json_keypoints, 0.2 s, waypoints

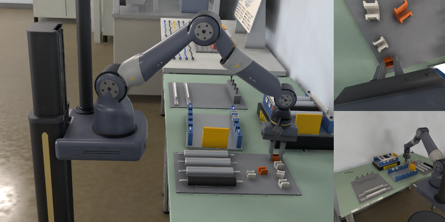R 617 -114 14, 0 0 -100, -100 9 0, 22. Base. Camera 181 -1448 756, 4 92 -40, 100 -3 4
{"arm": {"points": [617.3, -114.0, 134.3, 638.2, -116.1, 14.3, 596.1, -112.1, 14.4]}, "base": [0.0, 0.0, 0.000]}

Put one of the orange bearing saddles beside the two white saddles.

{"arm": {"points": [617.0, -113.7, 147.5, 627.2, -114.8, 27.5, 606.9, -112.8, 27.5]}, "base": [0.0, -0.1, 0.000]}
